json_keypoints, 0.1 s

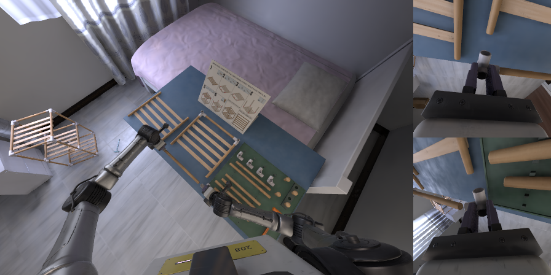R 218 -12 61, 42 32 -85, -67 -52 -53, 20. L 513 219 88, -2 -1 -100, -78 -62 2, 20. Base. Camera 215 -10 875, 36 -6 -93, -17 -98 0
{"right": {"points": [168.0, -50.5, 162.5, 231.6, -1.2, 71.4, 205.3, -22.0, 50.3]}, "left": {"points": [515.4, 219.5, 208.3, 497.5, 206.3, 88.7, 528.6, 230.9, 87.9]}, "base": [0.0, 0.0, 0.000]}

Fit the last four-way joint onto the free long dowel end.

{"right": {"points": [172.8, -46.3, 160.0, 230.1, -1.3, 64.2, 216.8, -11.7, 53.4]}, "left": {"points": [515.5, 219.5, 208.5, 505.2, 212.4, 88.7, 520.9, 224.8, 88.3]}, "base": [0.1, -0.1, 0.000]}
